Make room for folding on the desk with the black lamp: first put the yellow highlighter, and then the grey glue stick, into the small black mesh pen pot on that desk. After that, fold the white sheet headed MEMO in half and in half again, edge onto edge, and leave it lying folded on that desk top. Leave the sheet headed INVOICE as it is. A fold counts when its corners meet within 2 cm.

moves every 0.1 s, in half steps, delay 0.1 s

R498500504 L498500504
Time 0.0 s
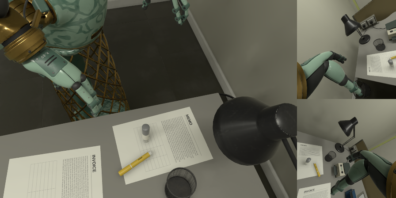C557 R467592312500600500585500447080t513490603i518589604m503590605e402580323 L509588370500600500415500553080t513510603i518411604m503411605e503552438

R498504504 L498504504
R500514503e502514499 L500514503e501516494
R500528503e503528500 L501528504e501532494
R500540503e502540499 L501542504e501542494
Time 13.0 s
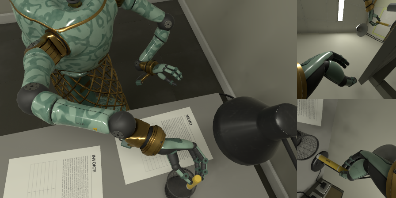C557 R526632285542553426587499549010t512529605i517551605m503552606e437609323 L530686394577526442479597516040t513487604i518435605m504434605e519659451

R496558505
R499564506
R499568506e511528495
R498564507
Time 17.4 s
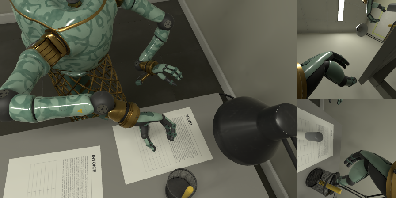C557 R509647315538575445582501557041t513512605i518566605m504567605e420611320 L529686394577526442479597516040t513487604i518435605m504434605e519659451

R452516577521492515500
R463514562515494511500
R475510541510496507500
R488506521506498505500
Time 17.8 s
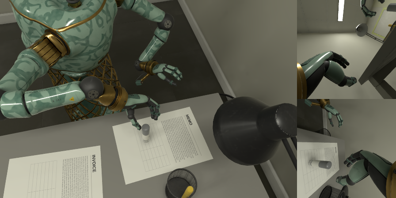C557 R499650331533585458578500562041t513512605i518566605m504567605e415611320 L529686394577526442479597516040t513487604i518435605m504434605e519659451

hold
R500500503
hold
hold
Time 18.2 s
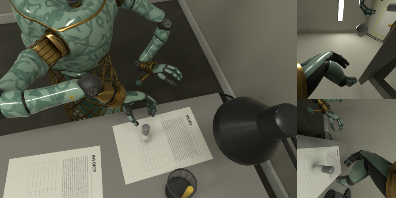C557 R497651333532587461578500563041t513512605i518566605m504567605e414611320 L529686394577526442479597516040t513487604i518435605m504434605e519659451

hold
hold
R500498500
hold
R500500503
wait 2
R501518502t500502500i500499500
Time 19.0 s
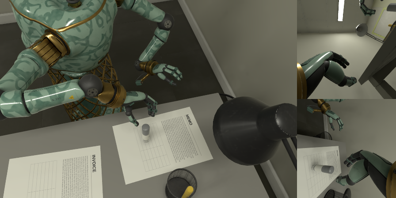C557 R498651333532587461578500563041t513512605i518566605m504567605e414611320 L529686394577526442479597516040t513487604i518435605m504434605e519659451

R504536499t501507499i500495500m500498500
R503544498t500502500i500499500m500500501
R503544498t500508499i500495499m500497500
R503538500t500499500i500500499
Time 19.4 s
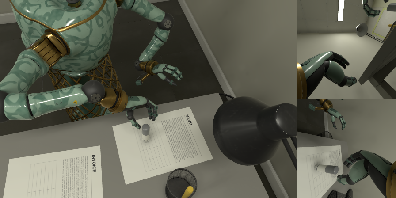C557 R498658333531587461578500563036t513516604i518564605m504566605e415613319 L530686394577526442479597516040t513487604i518435605m504434605e519659451

R503530500t500498500i500501500
R501518502
hold
hold
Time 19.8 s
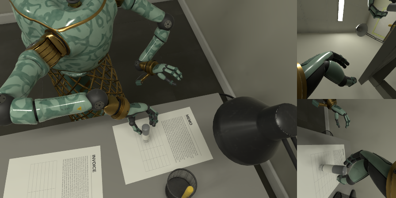C557 R499664332532587461578500563035t513516604i518564605m504564605e417615319 L530686394577526442479597516040t513487604i518435605m504434605e519659451

Ri500499500
Rt500504500i500496500m500496500
Rt500505500i500495500
Rm500496500
Rt500504500i500496500m500496500
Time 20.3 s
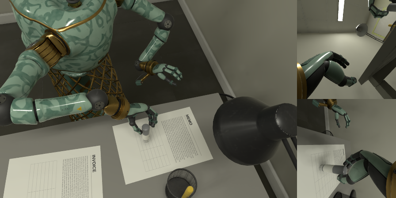C557 R499664332532587461578500563029t513519604i518560605m504560605e417615319 L529686394577526442479597516040t513487604i518435605m504434605e519659451

Rt500504500i500496500m500496500
Ri500496500m500496500
Rt500504500i500496500m500496500
Rt500499500i500501500m500496500
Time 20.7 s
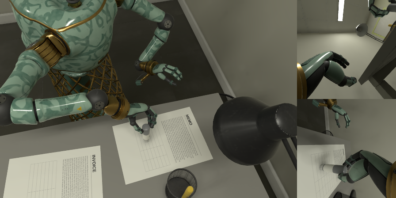C557 R499664332532587461578500563022t513522605i518557605m504556605e417615319 L529686394577526442479597516040t513487604i518435605m504434605e519659451

Ri500501500m500495500
Rt500504499i500497499m499500500
Rt501511498i500493499m500500499
hold
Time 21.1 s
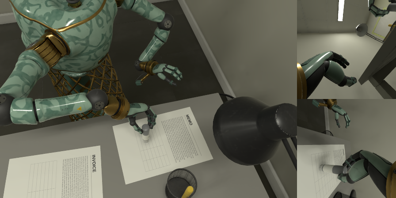C557 R499664332532587461578500563021t513521604i518556605m503554605e417615319 L529686394577526442479597516040t513487604i518435605m504434605e519659451

Rm500498499
Ri499493498m500497499
hold
hold
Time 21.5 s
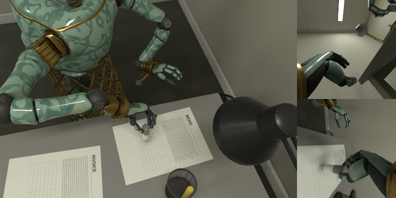C557 R499664332532587461578500563019t513523605i518555605m503555605e417615319 L529686394577526442479597516040t513487604i518435605m504434605e519659451

R498474501
R498446501e497490502
R500418500
R505402496
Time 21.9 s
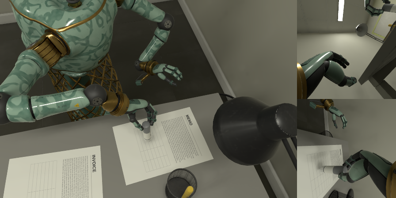C557 R499657332531587461578500563019t513523605i517555605m503554605e416614319 L530686394577526442479597516040t513487604i518435605m504434605e519659451

R516404478500502500500t500511497m500497499
R529420454500506500500t500512497i500492498
R542450429500510500500t500513496m500496498
R552478415499512498500t501513496
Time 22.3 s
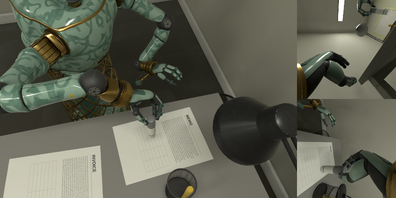C557 R504638324530587461579500561018t513523604i518555605m503554605e419607321 L529686394577526442479597516040t513487604i518435605m504434605e519659451

R555492410499512498500
R554496408499512498500
R549498417497512500500
R542500429497510500500
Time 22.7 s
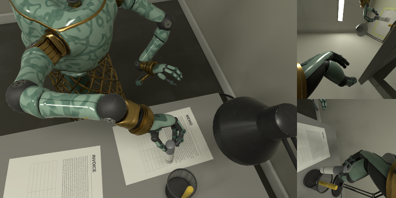C557 R516636304527587459584499554018t512524604i518555605m503554605e432606323 L530686394577526442479597516040t513487604i518435605m504434605e519659451

R533500444497508500500
R525500459497508500500
R513502478
hold
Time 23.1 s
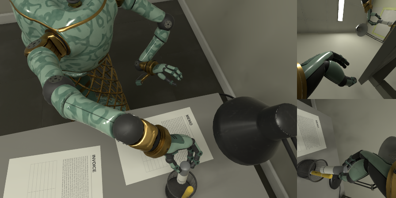C557 R523635292525587457587500550018t512524604i518555605m503554605e449609328 L530686394577526442479597516040t513487604i518435605m504434605e519659451

hold
hold
hold
R495504504
